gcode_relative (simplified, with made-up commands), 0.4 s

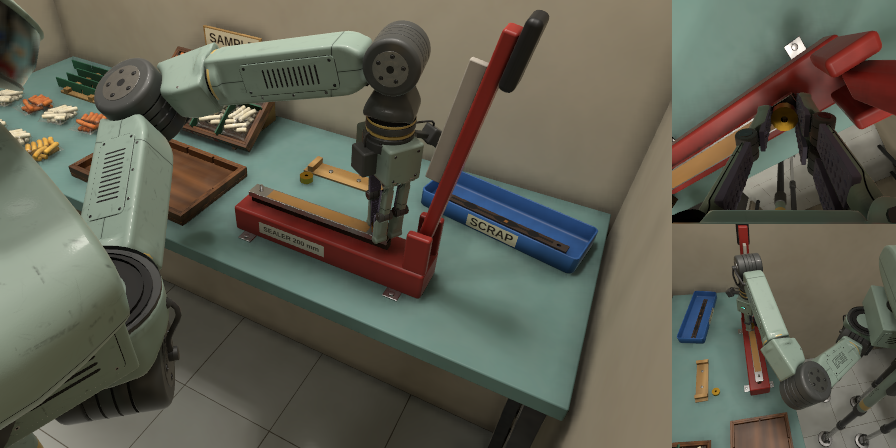R 622 -15 92, 0 0 -100, -27 -96 0, 24. Base. Camera 157 -396 577, 54 55 -64, 73 -68 3

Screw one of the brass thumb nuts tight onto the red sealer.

G91 G1 X0.4 Y-0.1 Z0.1 A-0.1 B0.2 C-2.3 S14.0
